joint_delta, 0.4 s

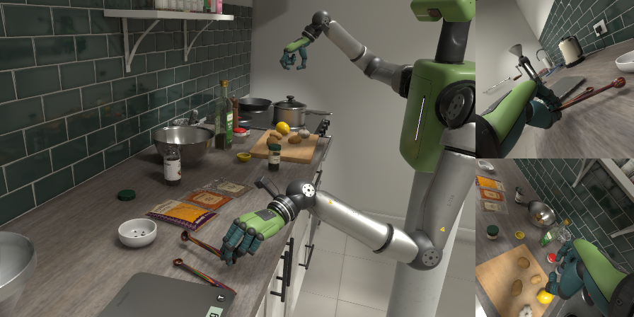R joints 89 81 -54 105 93 -87 10, 470 -418 332, 0 0 -100, 97 26 0, 13, tips 17 27 106, 18 67 107, 6 43 74, -10 40 66, -21 39 59. L joints 12 13 8 104 -33 -63 52, 589 467 39, 45 34 -83, -46 -70 -54, 1, tips 15 -37 124, 24 -53 125, 6 -54 125, -10 -43 56, -22 -42 51. Camera 493 1142 515, 11 -93 -34, -99 -13 2

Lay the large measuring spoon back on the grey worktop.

R500500500500500500500501t500500501i500500500m500500500r500500499l500500500 L485500500484495528539499t502484494i497509496m500507496r500500500l501501501
